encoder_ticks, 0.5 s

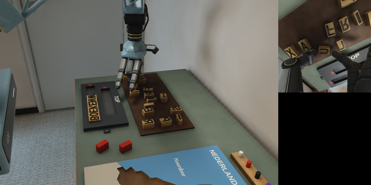R joints -9 52 38 98 -41 48 -165, 624 391 56, -2 -4 -100, -63 -77 4, 43, tips 0 -34 176, 30 125 157, 0 32 178, -30 122 159. Torso joints 496. Camera 285 -516 536, 32 81 -50, 93 -37 1
1947,2635,2475,3158,1579,2597,174,43,0,-34,176,30,125,157,0,32,178,-30,122,159,496

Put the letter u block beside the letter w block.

1942,2644,2464,3167,1565,2573,181,42,0,-33,175,30,125,157,0,33,178,-30,126,156,495
